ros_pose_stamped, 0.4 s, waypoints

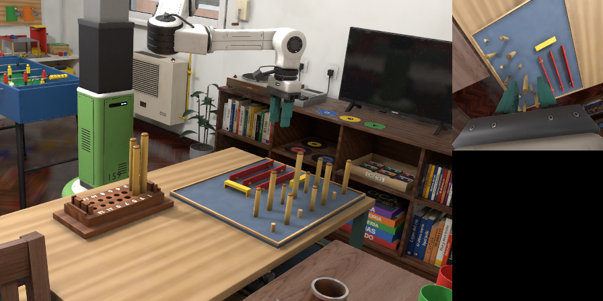R 827 -53 266, 0 -1 -100, -97 24 0, 39. Base. Camera 1621 -1225 658, -61 72 -33, 74 66 8
pose: {position: {x: 0.8272, y: -0.0530, z: 0.2657}, orientation: {x: 0.616, y: -0.787, z: 0.002, w: 0.002}}
gripper: {position: 0.0388}
base: {forward: 0.0000, left: 0.0000, turn_left: 0.000}

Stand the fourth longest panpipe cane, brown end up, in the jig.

pose: {position: {x: 0.8651, y: 0.0108, z: 0.2104}, orientation: {x: 0.558, y: -0.830, z: 0.002, w: 0.000}}
